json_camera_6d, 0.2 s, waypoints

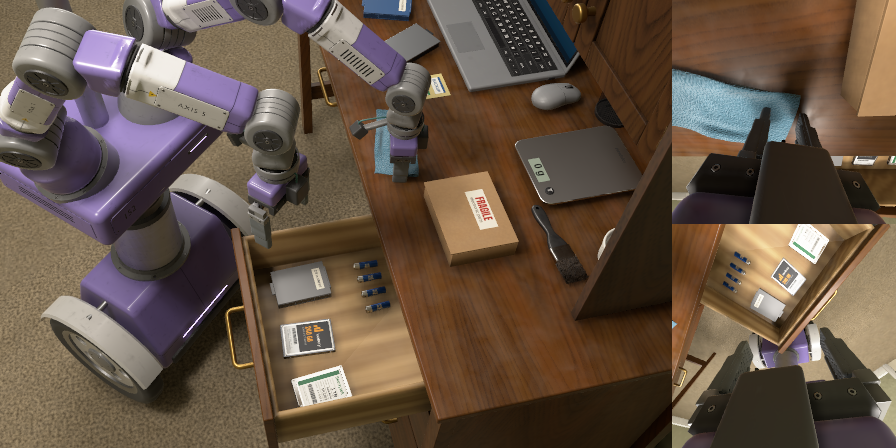R -88 -11 1215, 0 59 81, -54 68 -50, 94. L 127 -112 1483, 0 55 84, -4 84 -55, 37. Camera 1300, 0 -59 -81
{"right": {"position": [-0.088, -0.011, 1.215], "rotation": [0.844, 0.435, -0.315, -0.537, 0.682, -0.496], "gripper": 0.094}, "left": {"position": [0.127, -0.112, 1.483], "rotation": [0.999, 0.029, -0.022, -0.036, 0.836, -0.548], "gripper": 0.037}}

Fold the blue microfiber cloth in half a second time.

{"right": {"position": [-0.088, -0.010, 1.215], "rotation": [0.844, 0.435, -0.315, -0.537, 0.682, -0.496], "gripper": 0.094}, "left": {"position": [0.127, -0.114, 1.488], "rotation": [0.999, 0.029, -0.022, -0.036, 0.836, -0.548], "gripper": 0.016}}
